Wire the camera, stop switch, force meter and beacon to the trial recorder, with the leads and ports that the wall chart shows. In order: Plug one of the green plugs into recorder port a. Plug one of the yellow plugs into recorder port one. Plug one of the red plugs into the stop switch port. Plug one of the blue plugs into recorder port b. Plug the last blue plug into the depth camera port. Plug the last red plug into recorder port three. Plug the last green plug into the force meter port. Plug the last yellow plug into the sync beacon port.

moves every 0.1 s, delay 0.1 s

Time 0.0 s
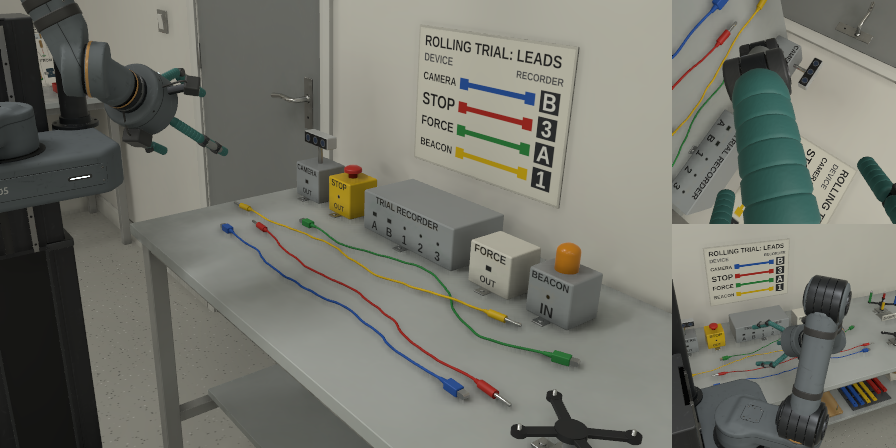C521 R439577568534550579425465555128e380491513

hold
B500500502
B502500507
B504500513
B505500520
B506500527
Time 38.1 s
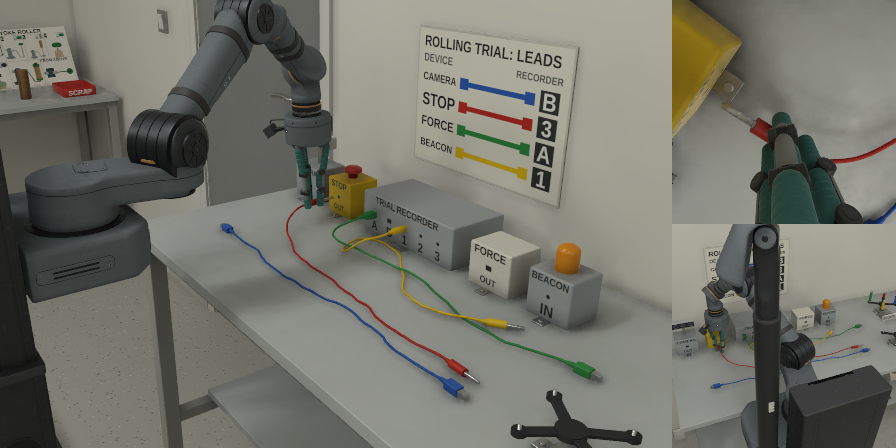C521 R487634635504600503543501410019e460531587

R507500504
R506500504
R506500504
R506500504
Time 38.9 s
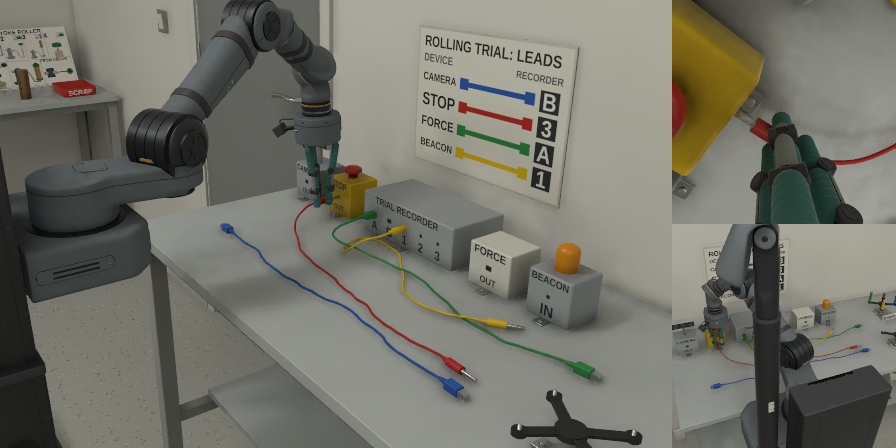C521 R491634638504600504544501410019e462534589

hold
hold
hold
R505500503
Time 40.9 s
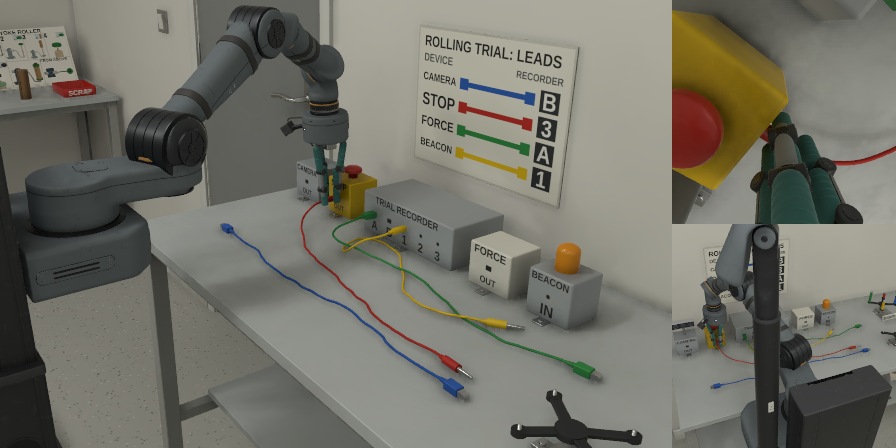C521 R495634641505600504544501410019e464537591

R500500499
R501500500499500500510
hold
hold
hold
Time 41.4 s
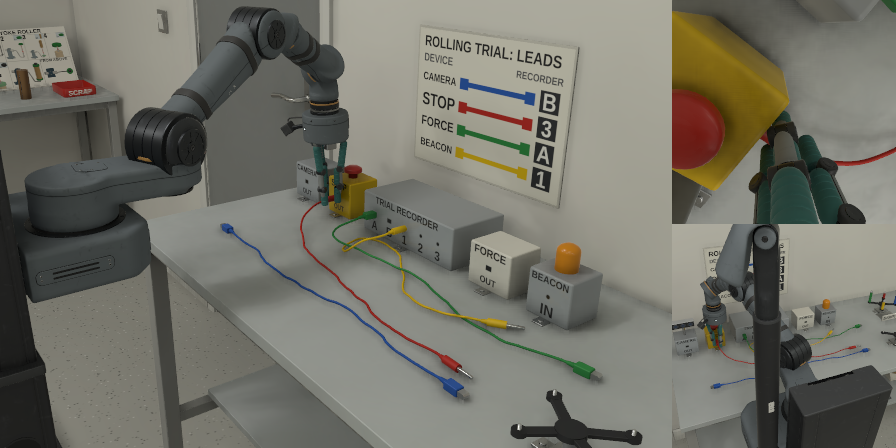C521 R495634641504600503544501410028e464538592

R500499500
R499494499
R497488495501501500500
R496484483502503499500
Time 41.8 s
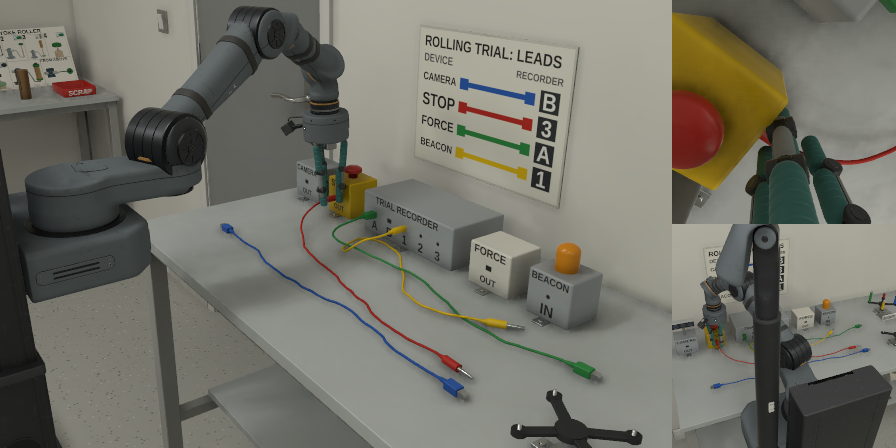C521 R495632641505600503544501410029e463535590

R498481470504506497500
R503483457508510494500
R508487447511514491500
R511491441511515490500
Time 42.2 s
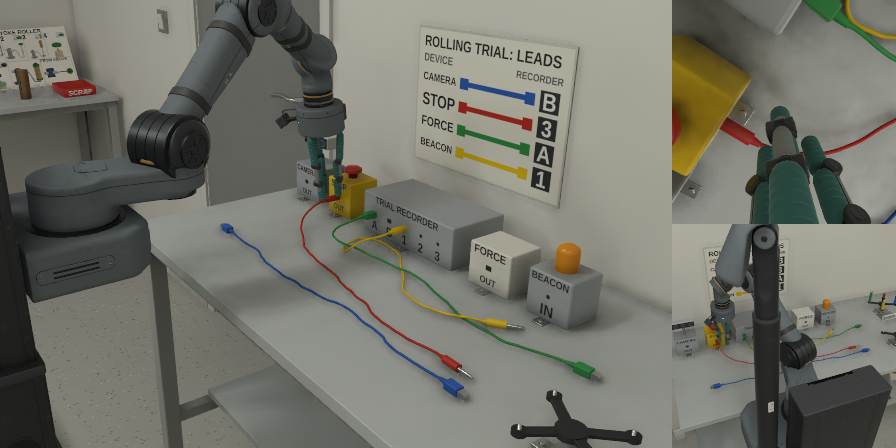C521 R496625626513598512533507406029e459520571

R513494440510514491500
R515497440508514493500
R516498439505514494503
R516499440503513495500e496490463
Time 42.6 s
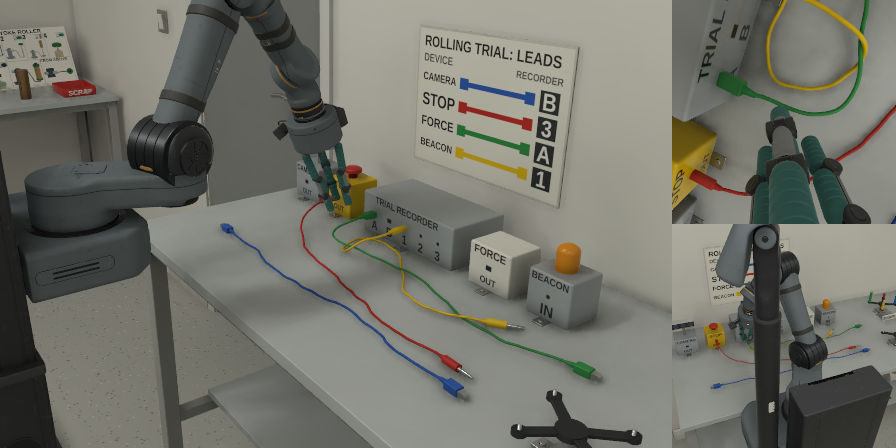C521 R502622600530593521514518403029e456510550

R515500441502513496500e499496460
R516501440501513497500
R518501438500514498500
R519501439500514499500
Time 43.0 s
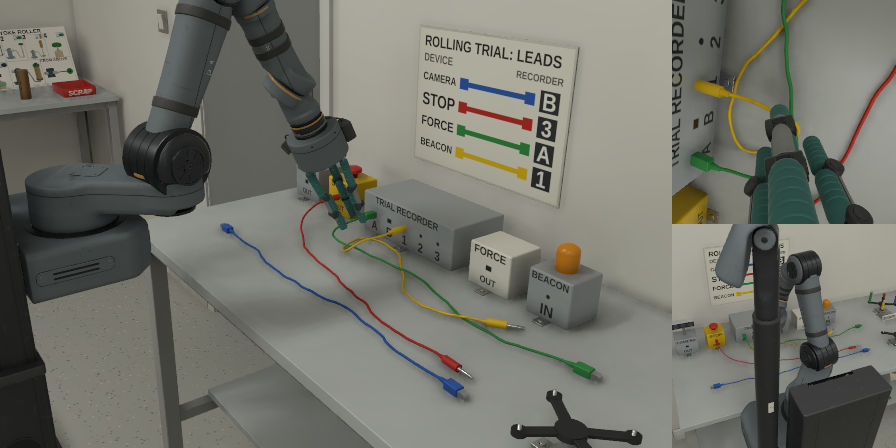C521 R510622574540590518496521402032e455509532

R519502439499514499500
R519502438499513500500
R520502438499513500500
R520502439499514499500
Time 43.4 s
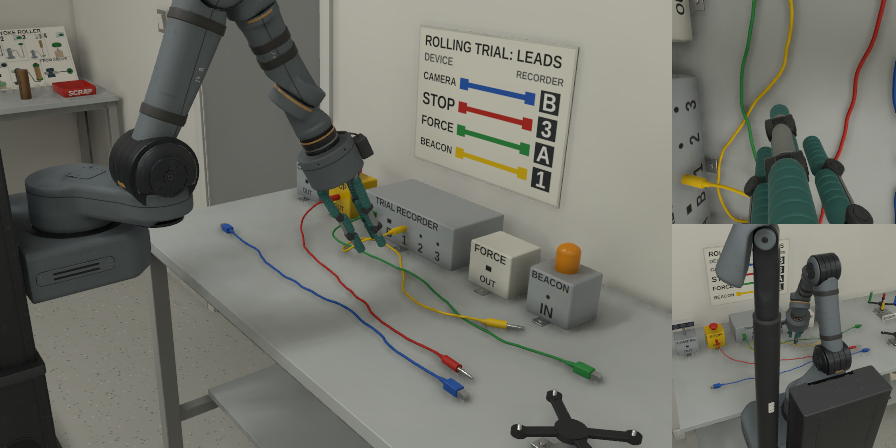C521 R518622547543590509477521405032e457509519

R521502439499514499500
R521502438499514499500
R521501440499514499500
R519502444500514500500
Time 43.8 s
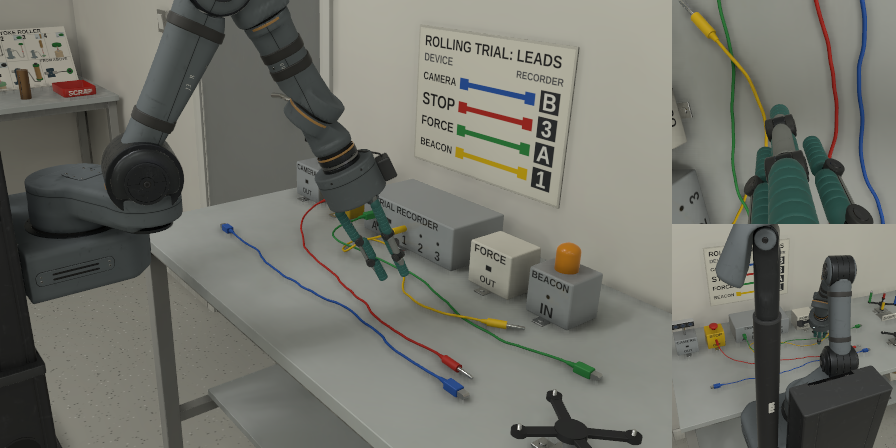C521 R528624520545589499458520412032e461511508

R518502449500513502500
R517502454500512504500
R515501461501511505500
R512500464502510505500
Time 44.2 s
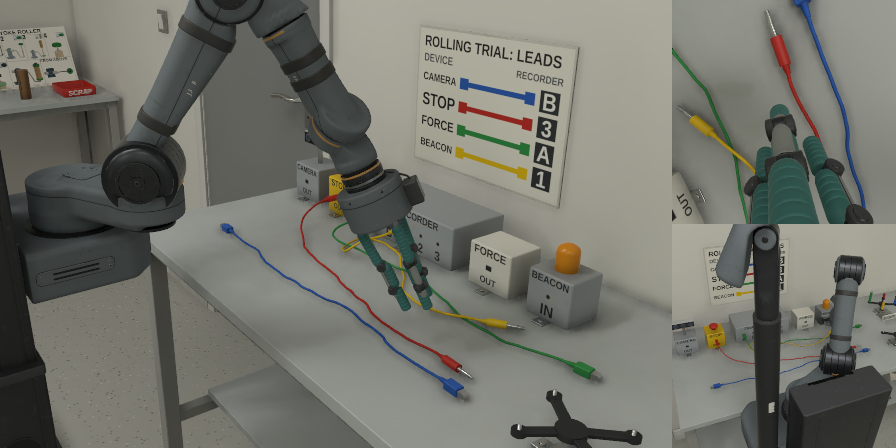C521 R535625498540591492441519422032e468513501

R512501465502510506500
R514504461503513511500
R515507457505517515500
R512508462506517516500
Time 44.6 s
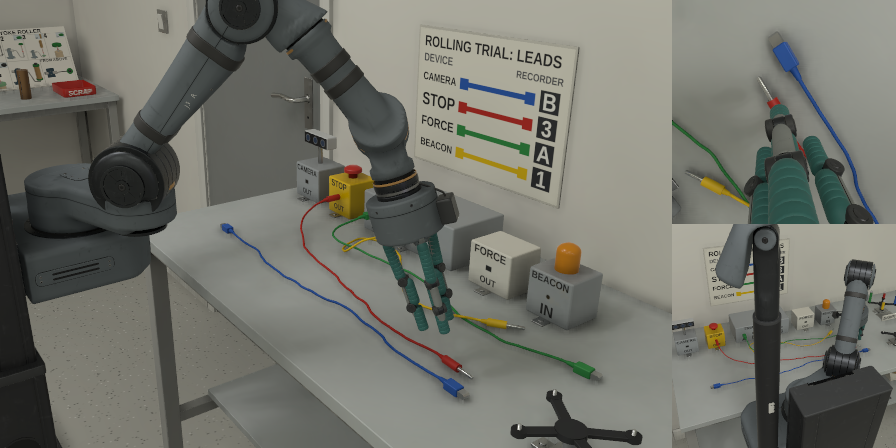C521 R540626482524597491425513435032e477522492

R508507473505515514500
R505505486503511510500
R502504494501507505500
R501502498500504502500
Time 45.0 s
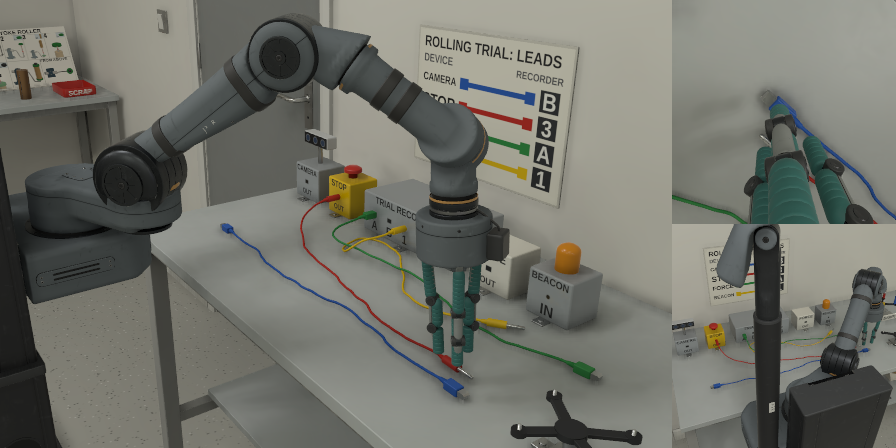C521 R544629472504600496413501451032e488533487

R500500498
hold
hold
hold
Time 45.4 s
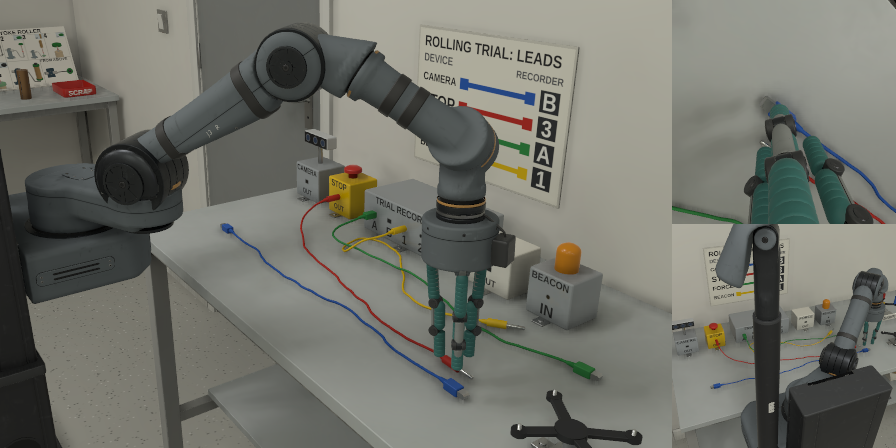C521 R543630471503600496412501453032e488533487

hold
R497508503
R495515505500501500500
R494519505
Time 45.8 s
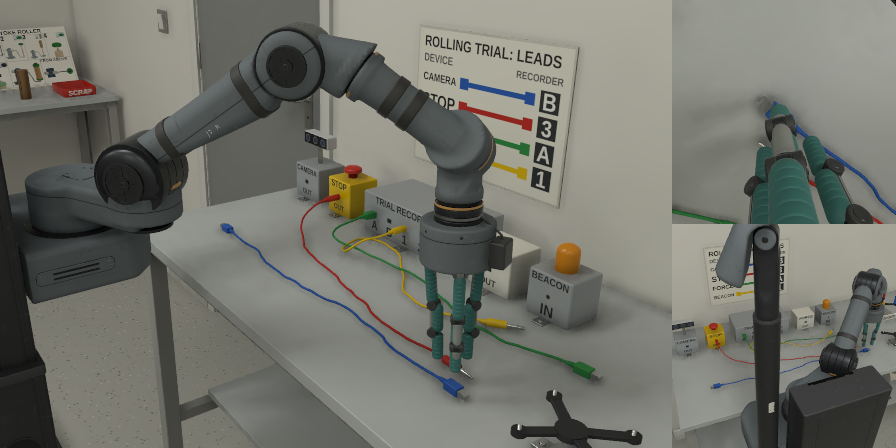C521 R542633473503600495411500454032e488534487

R495519504
R497517502
R499515501
R500512500
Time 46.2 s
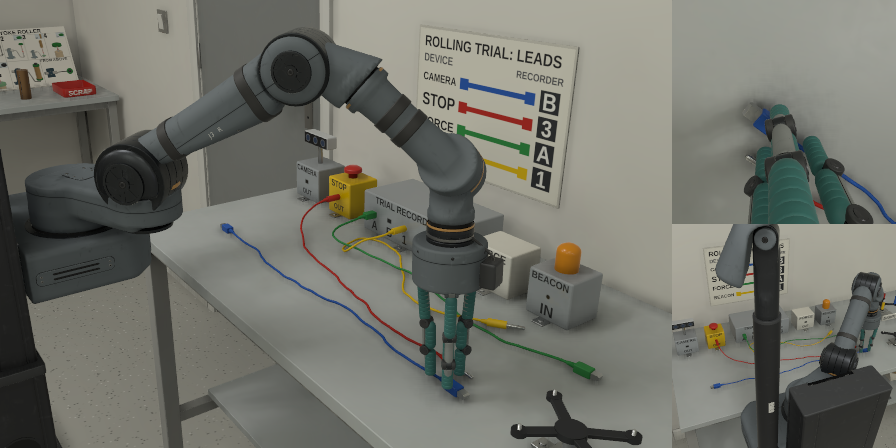C521 R541641474503600495411500454032e490536487

R500508500
hold
hold
R500500500500500500480
hold
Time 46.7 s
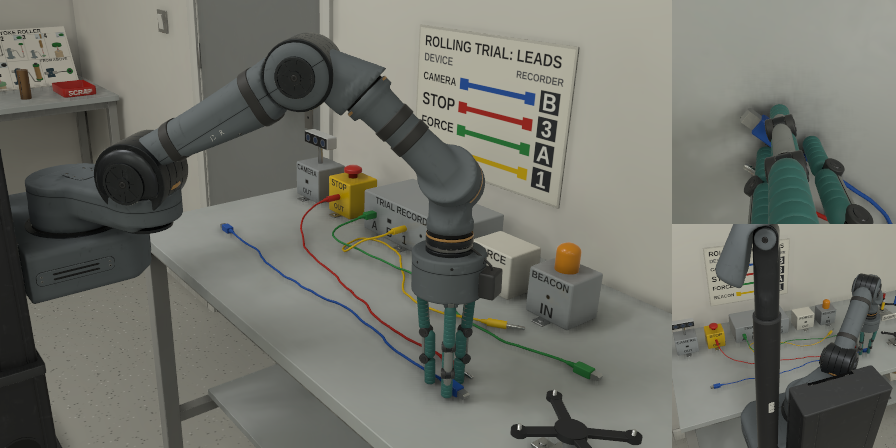C521 R541643474503600495411501454032e490537487

hold
hold
hold
hold
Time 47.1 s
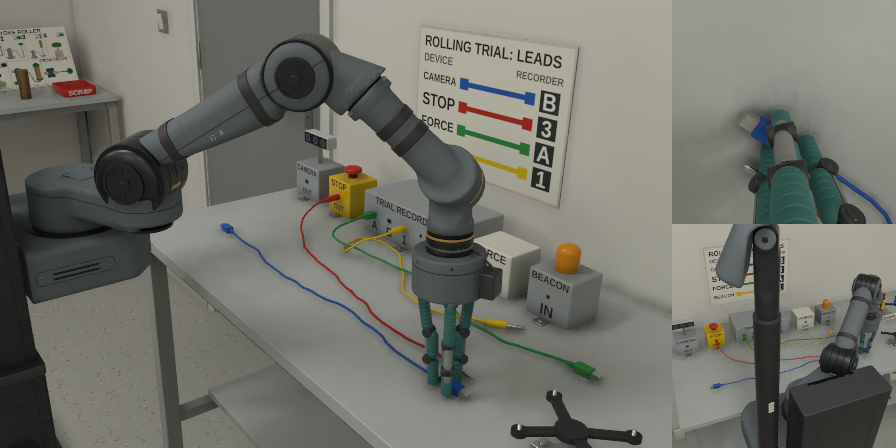C521 R541643474503600495411500454022e490537487

hold
hold
hold
hold
R500495500
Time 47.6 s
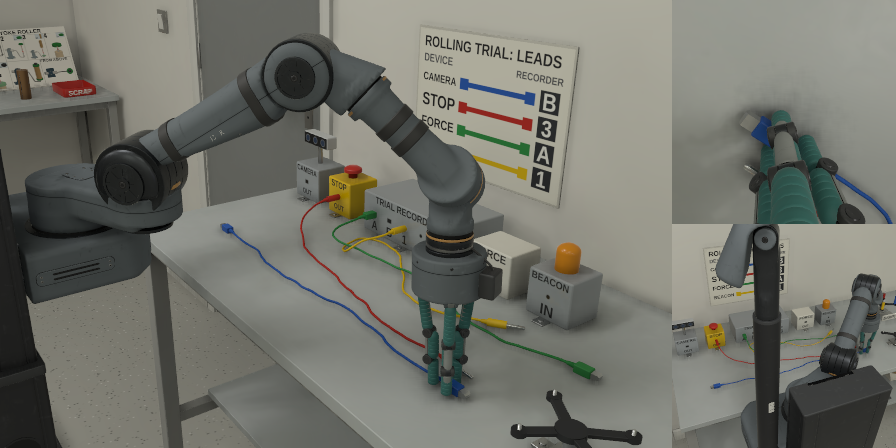C521 R541643474503600495411500454021e490537487

R499489502
R497481509500498497500
R496476517498494494500e480475509
R493477528496488490500
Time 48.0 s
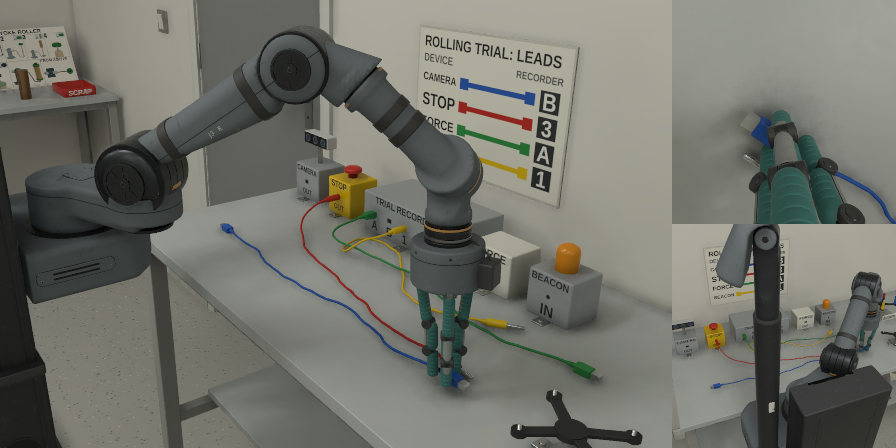C521 R540637476506600495412503452021e485530489

R490481538495484486500
R489486544495482484500
R488489546496483486500
R488493543498485490500
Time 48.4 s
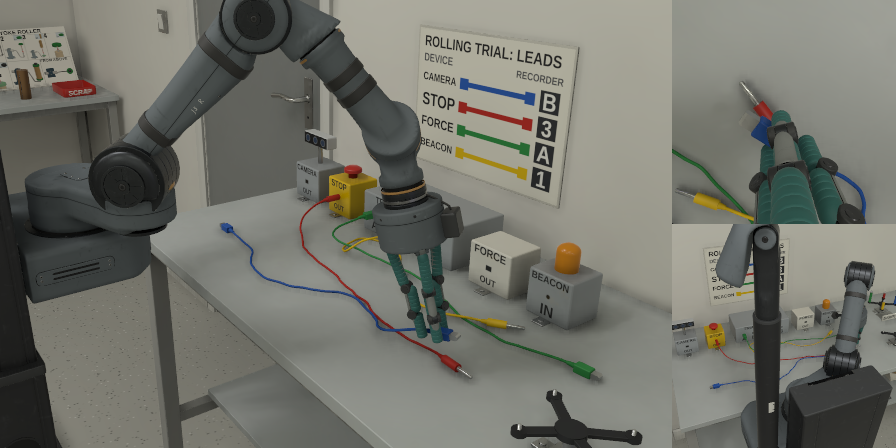C521 R536629493530595491428516432021e471516500

R490496539499487493500
R490497538499488495500e486495512
R487498545498487496500e483500509
R484498550499484496500e484501511
